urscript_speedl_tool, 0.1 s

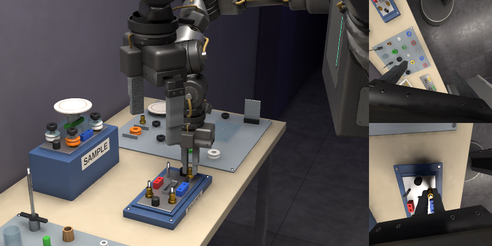R 22 668 1225, 0 100 0, 97 0 -25, 13. L -40 328 748, 0 100 0, 49 0 -87, 110. Camera 728, 1 41 91, 100 -1 0

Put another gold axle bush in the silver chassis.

speedl(in_tool([-0.001, 0.000, 0.024, 0.00, 0.00, 0.00]), a=5) # right
rq_move(239) # right
speedl(in_tool([0.000, 0.000, 0.000, 0.00, 0.00, 0.00]), a=5) # left
rq_move(0) # left
